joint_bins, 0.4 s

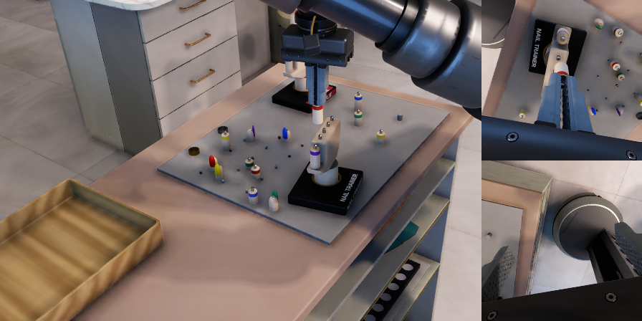R joints 132 34 -110 131 -70 29 -131, 399 -220 261, 0 0 -100, -68 -73 0, 110. L joints 137 50 -120 136 -74 25 117, 380 321 238, 1 0 -100, 83 56 1, 5. Torso joints 741. Camera -331 851 708, 74 -38 -56, -51 -86 -8

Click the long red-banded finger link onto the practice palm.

128 128 128 128 128 128 129 255 129 129 129 131 128 129 130 0 128
